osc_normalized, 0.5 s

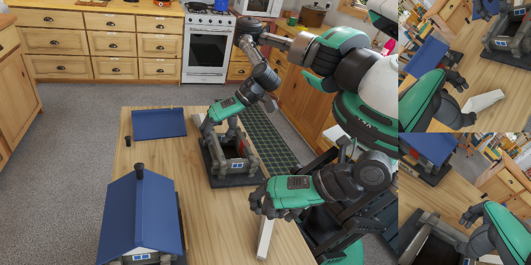R 474 -193 837, 1 -1 -100, 96 -28 1, 33, tips 15 22 125, 24 70 126, 6 70 125, -10 42 57, -22 41 52. L 472 71 832, 0 -1 -100, -73 69 0, 49, tips 15 -15 124, 24 -79 125, 6 -79 125, -10 -40 66, -21 -39 59. Base. Camera 798 275 1280, -39 -70 -60, -90 42 10

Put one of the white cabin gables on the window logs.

[-0.043, -0.541, 0.190, -0.118, 0.035, 0.188, -0.03, 0.000, -0.015, 0.000, -0.001, 0.017, 0.000, 0.000, 0.018, 0.000, 0.001, -0.015, 0.023, 0.003, -0.009, 0.039, 0.000, 0.000, 0.000, 0.000, 0.000, 0.000, -0.03, 0.000, 0.000, 0.000, 0.000, 0.000, 0.000, 0.000, 0.000, 0.000, 0.000, 0.000, 0.000, 0.000, 0.000, 0.000, 0.000, 0.000, 0.000]
